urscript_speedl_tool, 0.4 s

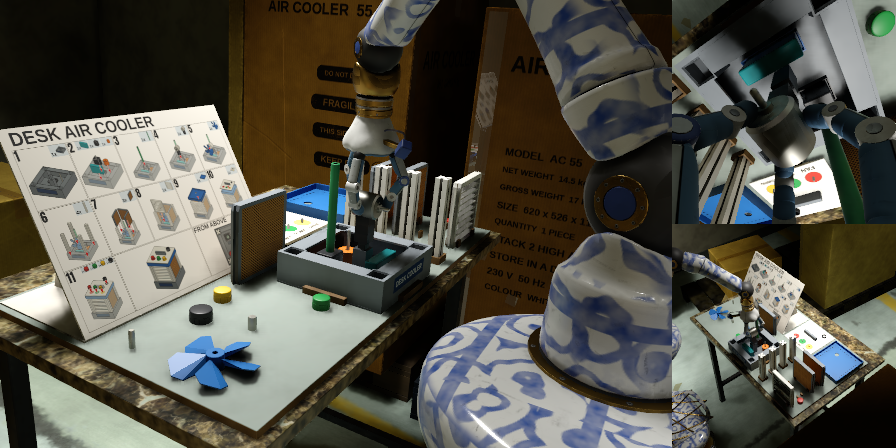R 69 282 961, 1 100 6, -100 1 1, 42, tips 0 -31 146, 22 13 146, -27 16 147. Base. Camera 437, 2 32 95, 100 -6 0

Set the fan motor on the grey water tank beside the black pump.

speedl(in_tool([0.002, 0.000, 0.026, 0.00, 0.00, 0.00]), a=5)
rq_move(205)
set_thumb([0.000, 0.000, 0.000])
set_index([0.000, 0.000, 0.000])
set_middle([0.000, 0.000, 0.000])
set_base([0.000, 0.000, 0.000])
